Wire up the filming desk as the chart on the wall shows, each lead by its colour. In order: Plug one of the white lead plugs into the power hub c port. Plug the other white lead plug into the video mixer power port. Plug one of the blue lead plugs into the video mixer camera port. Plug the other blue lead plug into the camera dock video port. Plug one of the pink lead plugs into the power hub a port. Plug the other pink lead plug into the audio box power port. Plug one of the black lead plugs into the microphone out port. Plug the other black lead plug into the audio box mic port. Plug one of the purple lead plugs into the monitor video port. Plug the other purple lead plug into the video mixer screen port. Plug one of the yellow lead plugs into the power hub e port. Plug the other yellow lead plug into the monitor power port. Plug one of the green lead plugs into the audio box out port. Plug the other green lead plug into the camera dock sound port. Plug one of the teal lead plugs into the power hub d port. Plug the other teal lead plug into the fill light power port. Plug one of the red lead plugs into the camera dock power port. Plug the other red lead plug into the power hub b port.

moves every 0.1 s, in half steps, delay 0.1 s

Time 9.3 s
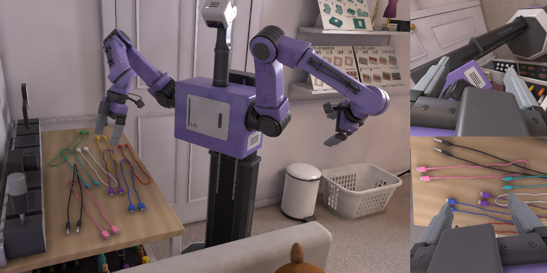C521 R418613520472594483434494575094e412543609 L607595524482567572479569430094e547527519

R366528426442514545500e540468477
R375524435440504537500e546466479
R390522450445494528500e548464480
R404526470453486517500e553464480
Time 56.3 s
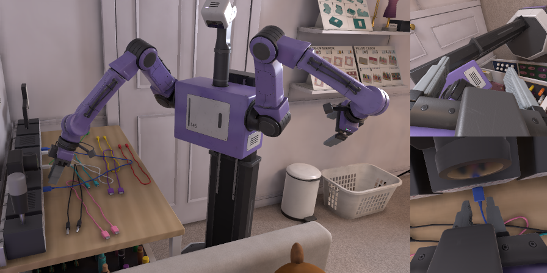C521 R373652521461591482459500591027e444546564 L607595524482567572479569430094e547527519

R550422524e565448539
R539438519e552462532
R524460512e533476521
Re516490510
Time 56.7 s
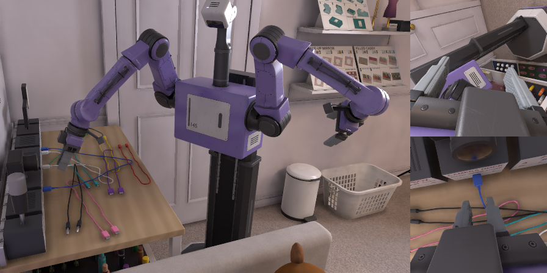C521 R380640524461590482459500591027e454538570 L607595524482567572479569430094e547527519

hold
hold
hold
hold
R503502496502496499500
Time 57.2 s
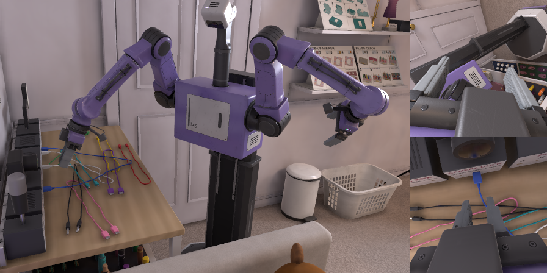C521 R381639525462591483459500591027e456537571 L607595524482567572479569430094e547527519

R516510478505482497500
R541526448513456491500
R575540408521422487500e465520484
R610552373527388482500e450532476
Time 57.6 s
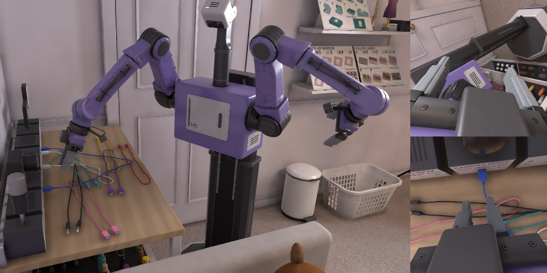C521 R384641521465592482449498586027e454537571 L607595524482567572479569430094e547527519

R642552346526360480500e438544471
R662540333521340480500e427552470
R666520336509330482500e420560471
R652498349497334486500
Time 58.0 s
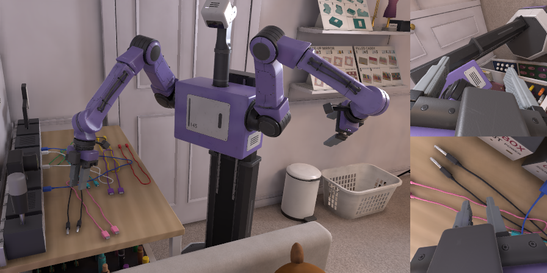C521 R404648499489597479406496533027e447542567 L607595524482567572479569430094e547527519

R626480369487348488500
R594468394482372491500
R564466423481402494500
R536472451485436496500
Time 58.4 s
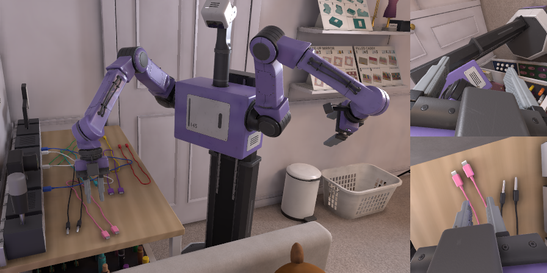C521 R423646479513596476409502458027e436552563 L607595524482567572479569430094e547527519

R518484473490464498500
hold
R503498496
hold
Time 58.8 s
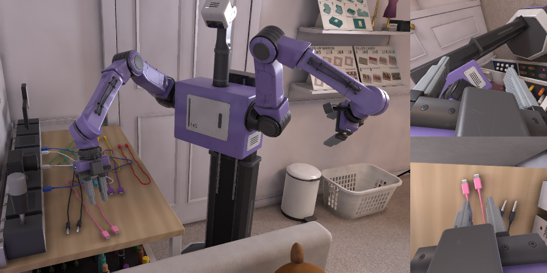C521 R426644475519595475421500439027e432556563 L607595524482567572479569430094e547527519

hold
R502502499
R504522496
R510546488
R515576481
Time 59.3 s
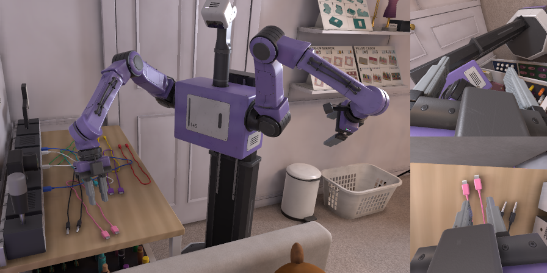C521 R426645474520595474421500439027e432556563 L607595524482567572479569430094e547527519

R519596475499500498500
R520598472
R519592475
R516576478
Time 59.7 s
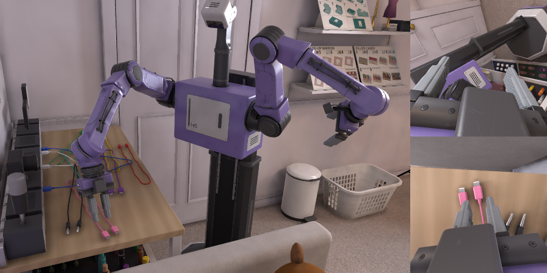C521 R429658471520595475421501439027e432564558 L607595524482567572479569430094e547527519

R512558485
R508536489
hold
hold
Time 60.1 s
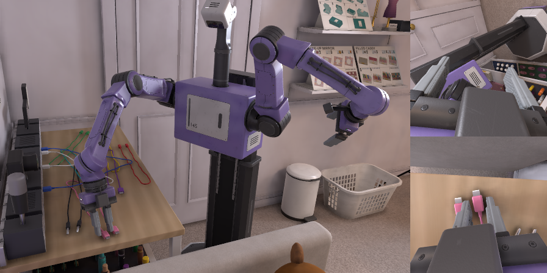C521 R431667468520594474421500439027e433572554 L607595524482567572479569430094e547527519

R500502500
hold
hold
R501500502500500500473
hold
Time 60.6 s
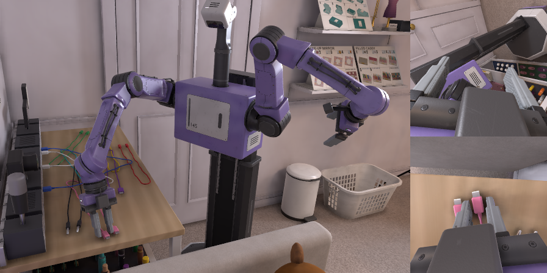C521 R431667468520594474421500439024e433573553 L607595524482567572479569430094e547527519

hold
hold
R500490500
R500472500
R496444502500502500500
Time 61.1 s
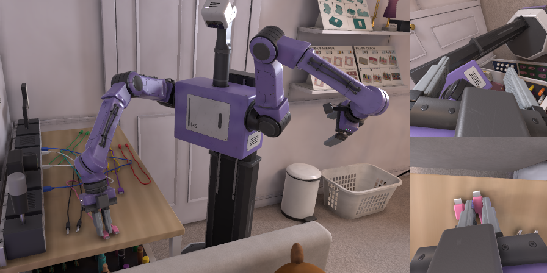C521 R431667468520594474421500439015e433572553 L607595524482567572479569430094e547527519

R494416505500508500500
R481406521500518500500
R465414542500532500500
R447436560500542500500
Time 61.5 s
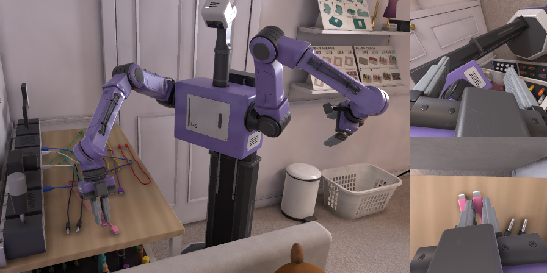C521 R429656469519594473418500443015e433565556 L607595524482567572479569430094e547527519

R436462573500550500500
R431482580502554499500
R429494581502554499500
R429498581502554499500
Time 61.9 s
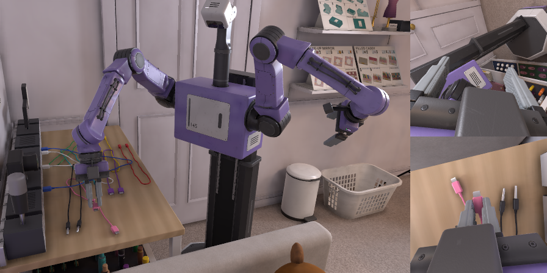C521 R420649480512594469406500465015e433553564 L607595524482567572479569430094e547527519

R430500583501554502500
R430500583501556502500
R428498583501556502500e519460529
R428498583500556500500e518466527
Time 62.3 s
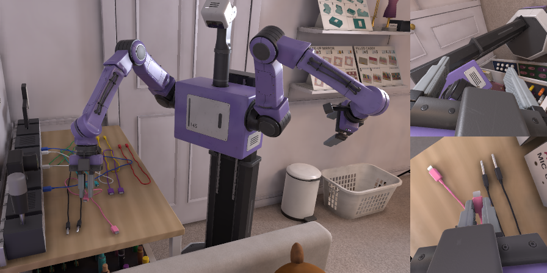C521 R410649492502594467400500493015e433546570 L607595524482567572479569430094e547527519

R428498583500554500500e516470523
R430500583500556500500e514474522
R430500583502556499500e513478521
R431500584502556499500
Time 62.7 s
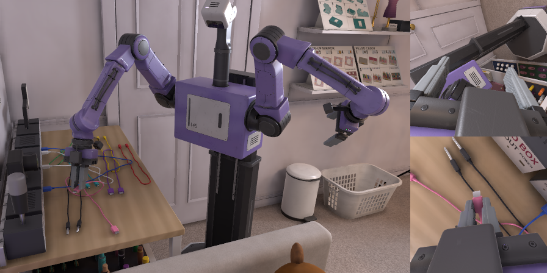C521 R399649504493594467402500521015e435541574 L607595524482567572479569430094e547527519

R429498585503554501500
R429498585501554502500
R429498585501554502500
R429500585500556500500
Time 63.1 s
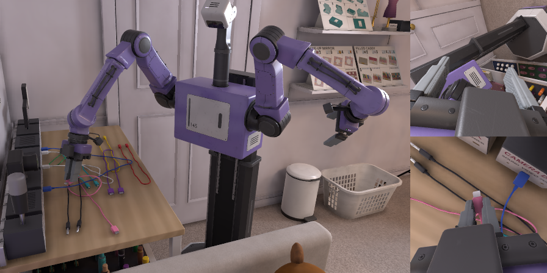C521 R389649517484595471412500548015e437538577 L607595524482567572479569430094e547527519

R429500585500556500500
R431500584500556500500
R431498584500556500500
R430502587501554502500
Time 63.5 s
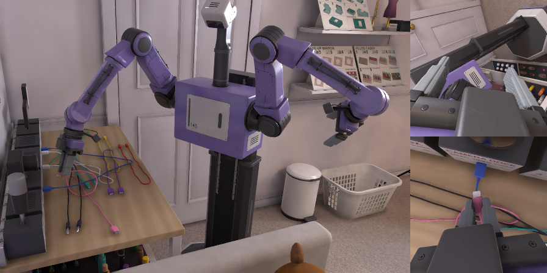C521 R378649529477595477429500571015e437537578 L607595524482567572479569430094e547527519

R428506588501554502500
R428522579503548501500
R434542560500538500500
R445556537500526500500
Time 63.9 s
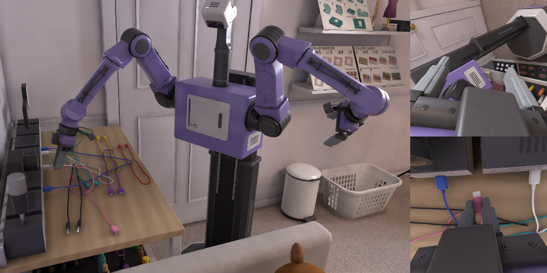C521 R368650542472595484451500587015e436538578 L607595524482567572479569430094e547527519

R459560516
R473548505
R487530500
hold
